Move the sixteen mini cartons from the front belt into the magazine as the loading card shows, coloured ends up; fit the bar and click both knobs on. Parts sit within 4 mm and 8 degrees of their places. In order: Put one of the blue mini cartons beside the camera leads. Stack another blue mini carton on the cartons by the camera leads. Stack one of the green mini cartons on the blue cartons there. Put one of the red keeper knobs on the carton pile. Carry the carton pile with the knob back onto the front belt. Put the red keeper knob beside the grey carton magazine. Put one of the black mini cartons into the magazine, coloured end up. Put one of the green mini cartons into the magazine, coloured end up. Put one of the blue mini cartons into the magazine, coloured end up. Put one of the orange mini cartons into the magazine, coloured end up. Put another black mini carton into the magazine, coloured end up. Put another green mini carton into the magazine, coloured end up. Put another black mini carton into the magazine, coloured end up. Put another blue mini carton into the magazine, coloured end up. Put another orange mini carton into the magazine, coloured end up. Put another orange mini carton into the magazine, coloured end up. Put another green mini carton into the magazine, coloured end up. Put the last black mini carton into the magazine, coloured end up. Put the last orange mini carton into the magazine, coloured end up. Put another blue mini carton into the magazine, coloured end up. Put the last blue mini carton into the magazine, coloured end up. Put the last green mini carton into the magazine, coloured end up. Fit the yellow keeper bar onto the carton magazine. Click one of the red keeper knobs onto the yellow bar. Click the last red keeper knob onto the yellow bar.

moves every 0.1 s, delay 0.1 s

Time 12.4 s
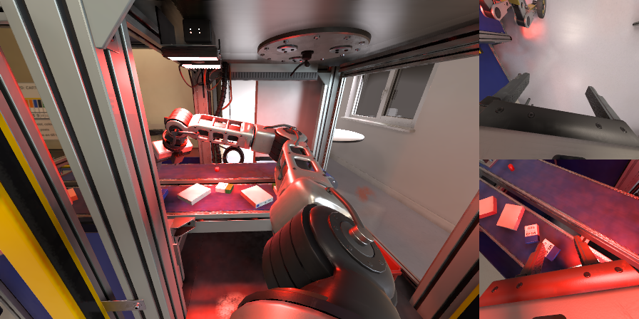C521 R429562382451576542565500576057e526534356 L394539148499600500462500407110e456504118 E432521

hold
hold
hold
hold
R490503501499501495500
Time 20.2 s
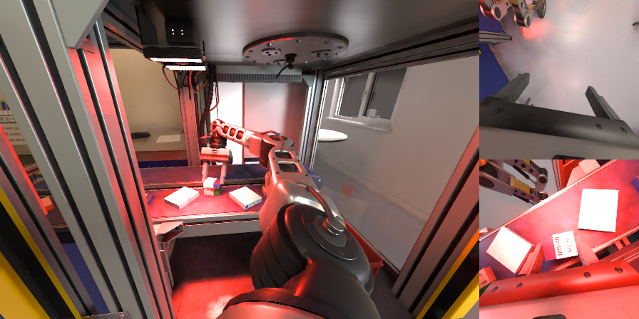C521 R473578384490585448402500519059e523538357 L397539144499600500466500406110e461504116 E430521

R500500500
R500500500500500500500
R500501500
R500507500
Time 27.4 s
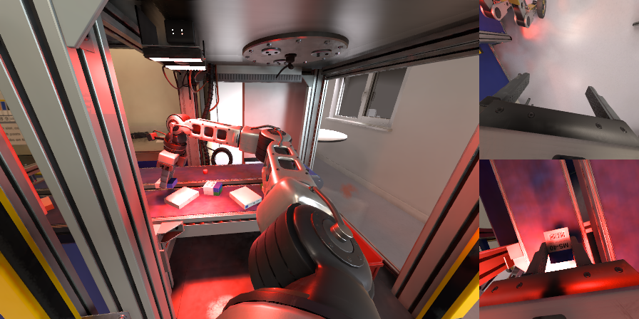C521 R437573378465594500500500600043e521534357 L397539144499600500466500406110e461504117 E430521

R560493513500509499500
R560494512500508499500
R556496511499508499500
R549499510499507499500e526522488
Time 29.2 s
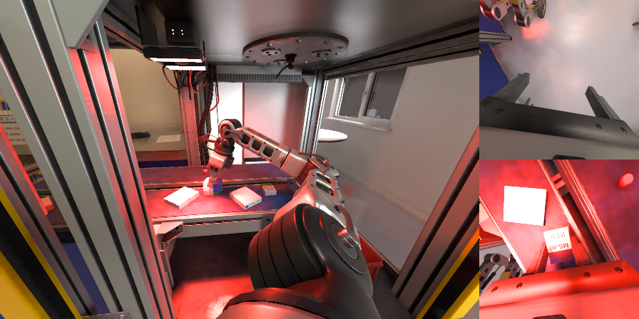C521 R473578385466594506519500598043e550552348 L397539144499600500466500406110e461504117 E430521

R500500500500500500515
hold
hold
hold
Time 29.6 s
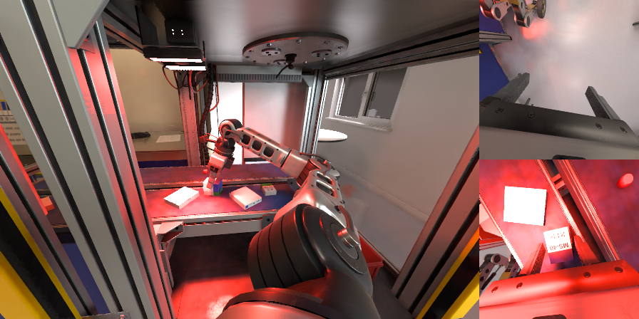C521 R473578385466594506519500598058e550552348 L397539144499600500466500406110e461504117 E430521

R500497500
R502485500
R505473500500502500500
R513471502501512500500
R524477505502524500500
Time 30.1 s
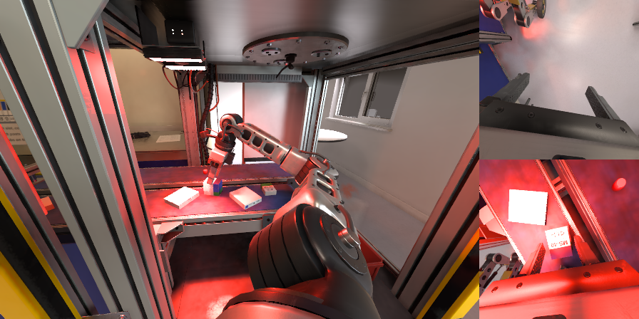C521 R474572385466594507520500598058e549551349 L397539144499600500466500406110e461504117 E430521

R540491508503538501500e516518488
R554503508502547501500e529517479
R563506504500547501500e537506473
R567503500499542500500e542492468
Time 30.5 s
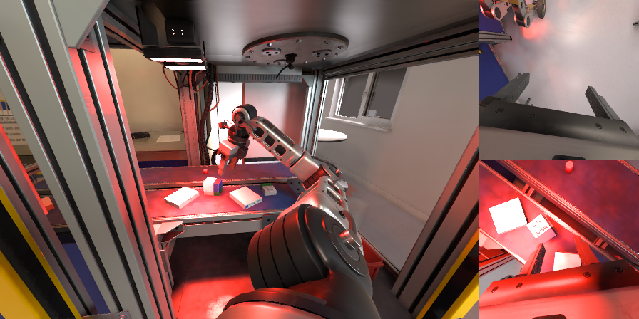C521 R490567388473593526565498576058e556556344 L397539144499600500466500406110e461504117 E430521

R567500496498536500500e542486464
R564500494497531500500e536480464
R549509496498522500500e529484467
R532519499499514500500
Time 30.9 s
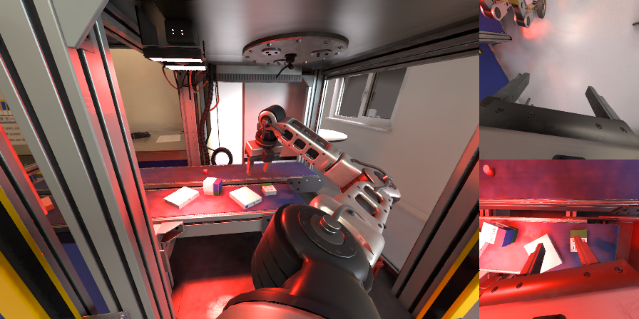C521 R518568387489594534595500530058e573552329 L397539144499600500466500406110e461505117 E430521

R515520501499507500500
R505514501
R500508500
hold
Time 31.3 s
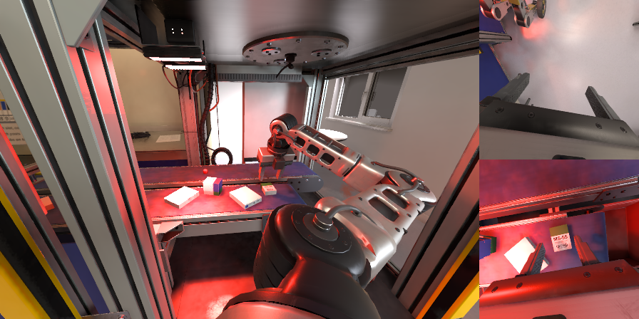C521 R526574387494594534598500517058e578550322 L397539144499600500466500406110e461504117 E430521

hold
hold
R500507502
R499515504
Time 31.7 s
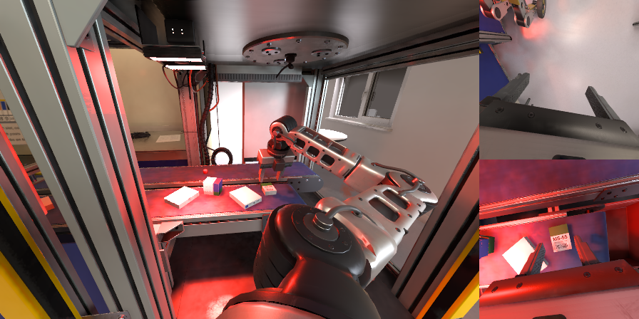C521 R526575387494594534598500518058e578550322 L397539144499600500466500406110e461504117 E430521

R500520504
R500520504
R499517504500499500500
R499514503
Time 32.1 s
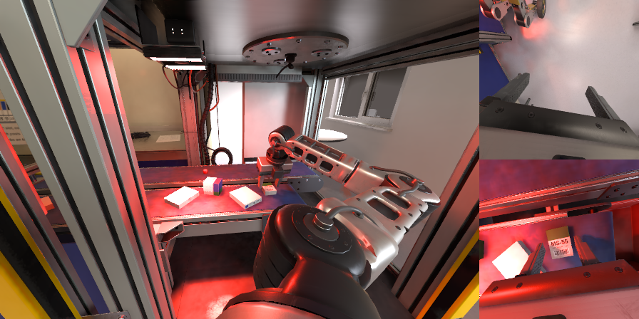C521 R526583388494594533598500518058e579551321 L397539144499600500466500406110e461504117 E430521

R500508502
Re499505500
R500500500
R500500499500500500480
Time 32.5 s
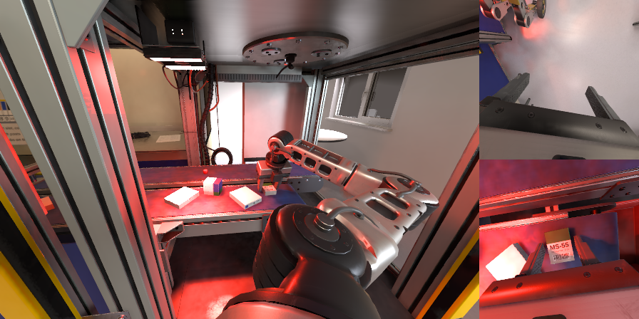C521 R526586389493594533598500518058e579552321 L397539144499600500466500406110e461505117 E430521

hold
R500500500
hold
R500500500500500500492
R500500500
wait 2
R499486500
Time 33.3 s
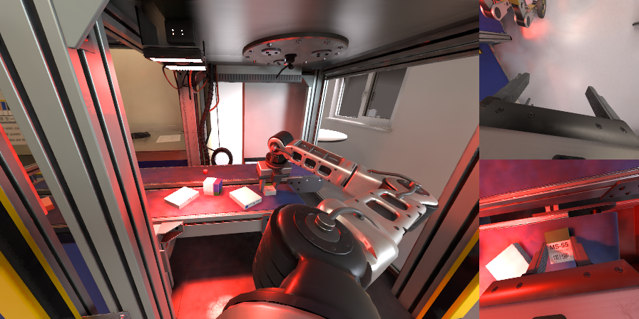C521 R526587389493594533598500518043e579553321 L397539144499600500466500406110e461504117 E430521

R494473500500497500500
R474471499500483500500
R452478498500469499500e482494527
R439482497500461500500e476495532
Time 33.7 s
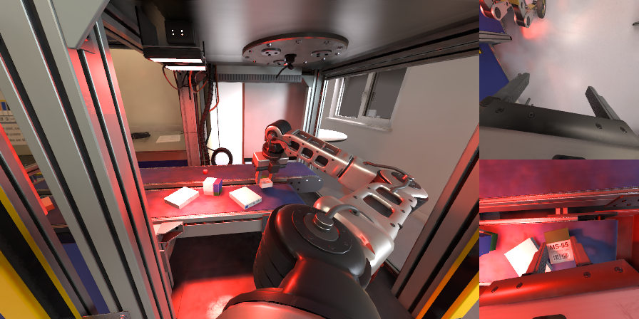C521 R519577389488594532594500534043e577550324 L397539144499600500466500406110e461504117 E430521

R436483496500459500500e472495533
R436482495500459500500e465493535
R437483495500459501500
R439485495500460501500
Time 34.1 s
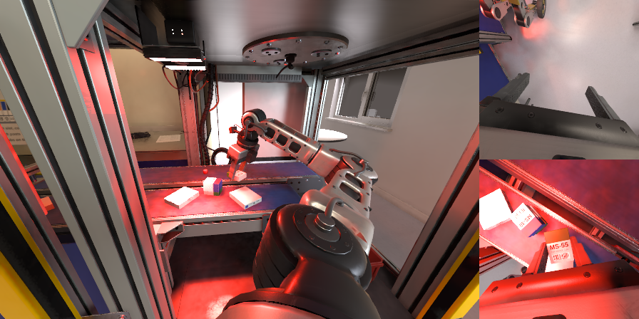C521 R492569387473594520558500581043e564548339 L397539144499600500466500406110e461505117 E430521

R446488495500464501500
R466500496501477500500
R487512499501491500500
R499512500
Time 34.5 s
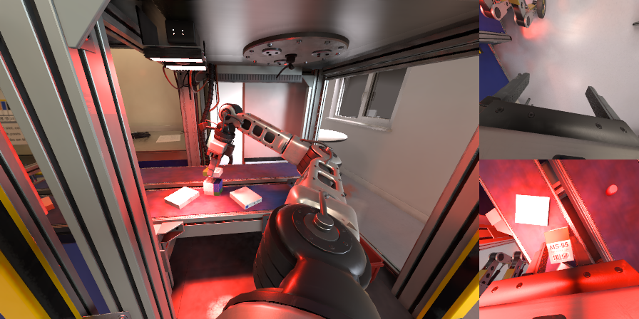C521 R473567385467594507519500598043e550544349 L397539144499600500466500406110e461505117 E430521

hold
R501501500
hold
hold
R500500500
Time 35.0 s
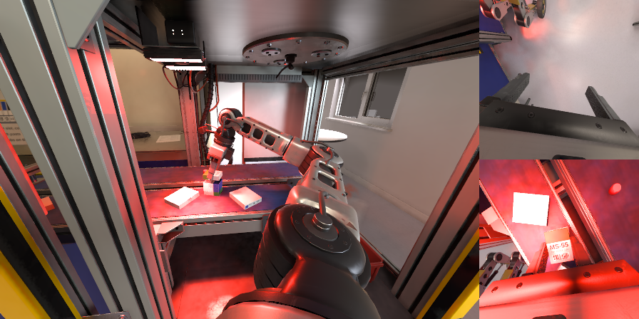C521 R473570385467594507519500598043e550544349 L397539144499600500466500406110e461505117 E430521

R500503500
R500510500
R500512500
hold
hold
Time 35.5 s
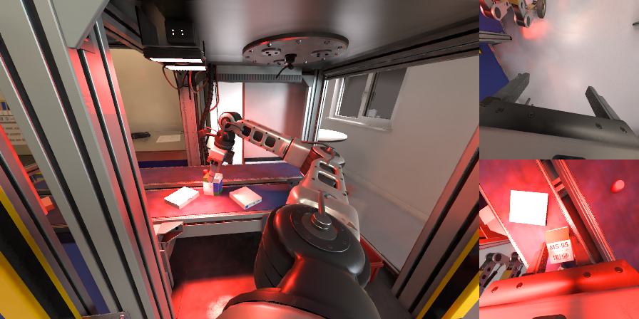C521 R473573385467594507519500598043e551544348 L397539144499600500466500406110e461505116 E430521

hold
R500500500499500500515
hold
hold
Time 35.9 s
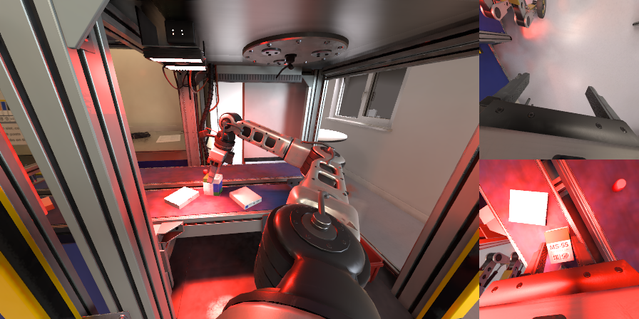C521 R473573385467594506519501598058e551544348 L397539144499600500466500406110e461505117 E430521

hold
R500498500
R502488500
R502477500501500502500
R499472501501500508500
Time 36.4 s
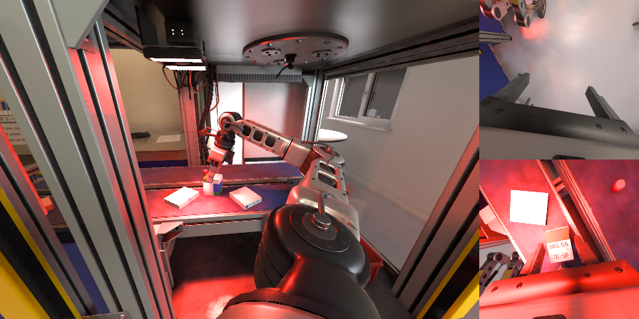C521 R474571385467594506519501598058e551544348 L397539144499600500466500406110e461505116 E430521

R494475506502500514500
R486489525503503516500e501505498
R480504544502507515500e492503504
R479511555502509509500
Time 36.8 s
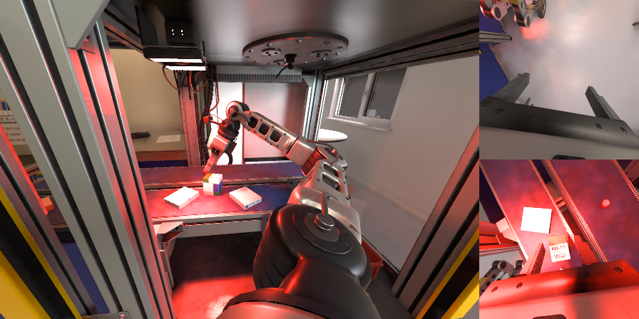C521 R471562390451587509520501598058e552544348 L397539144499600500466500406110e461505117 E430521

R483510558501510503482
R485507558501510499500
R487508556501510497500
R489517541500507496500
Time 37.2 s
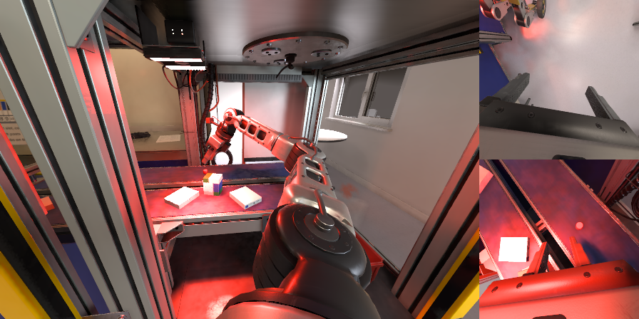C521 R463565413447583517533502594040e539542353 L397539144499600500466500406110e461504117 E430521

R492525524500505497500
R496522511
R498514504
R499507501
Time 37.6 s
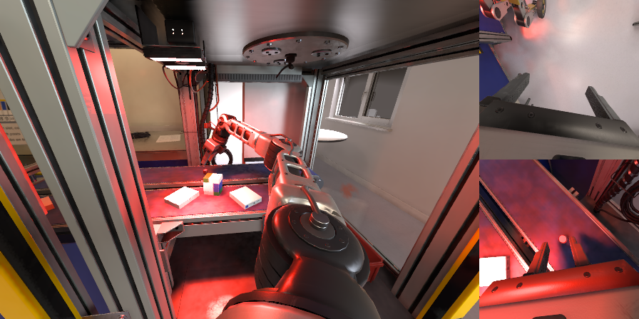C521 R460573425451585520540501592040e528541356 L397539144499600500466500406110e461504117 E430521

hold
hold
hold
R498507501
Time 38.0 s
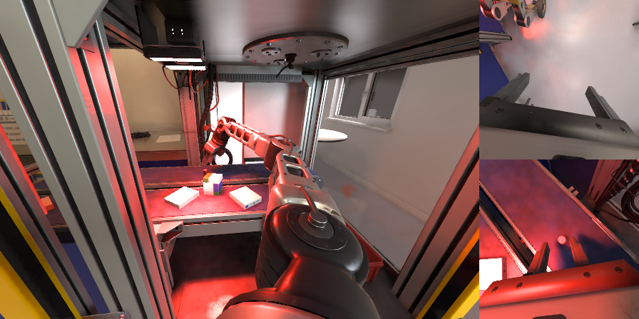C521 R459575425451585521540500592040e528541356 L397539144499600500466500406110e461504117 E430521

R496514501
R495519501
R495519501
R495517502
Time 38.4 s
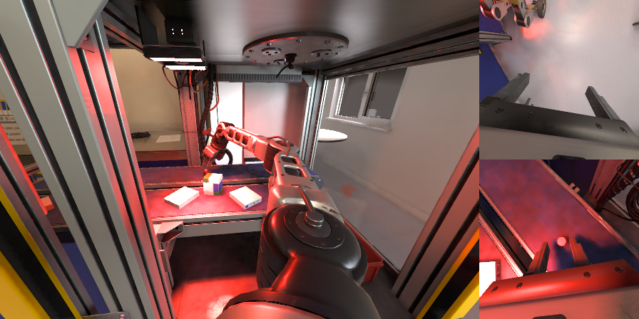C521 R458581426451585521540501592040e527542356 L397539144499600500466500406110e461504117 E430521

R496513501
R498508500
R499502500501500500500
R500500500
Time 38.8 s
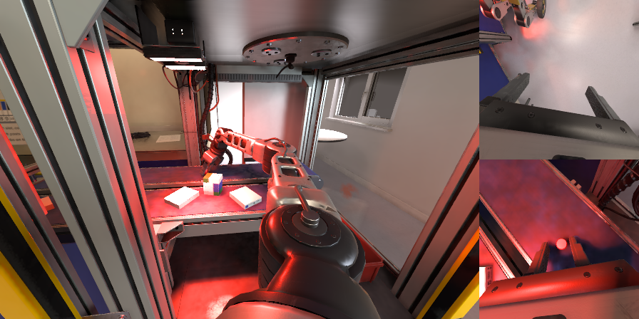C521 R456586426451585521540500592040e526543357 L397539144499600500466500406110e461504117 E430521

R501500500500500500476
hold
hold
hold
